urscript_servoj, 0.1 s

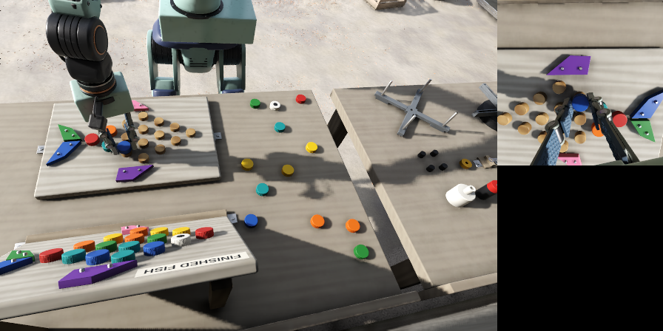R joints 41 35 17 115 -18 32 -30, 420 -196 60, 0 1 -100, 31 -95 -1, 30. Torso joints 349. Base. Camera 868 -23 639, -53 18 -83, 14 98 13
servoj([0.7141, 0.6125, 0.2947, 2.0138, -0.3100, 0.5616, -0.5244])
rq_move(199)
set_torso([0.349])
set_base([0.000, 0.000, 0.0000])

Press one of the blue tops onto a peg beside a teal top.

servoj([0.6998, 0.6364, 0.2844, 2.0054, -0.3176, 0.5456, -0.5130])
rq_move(254)
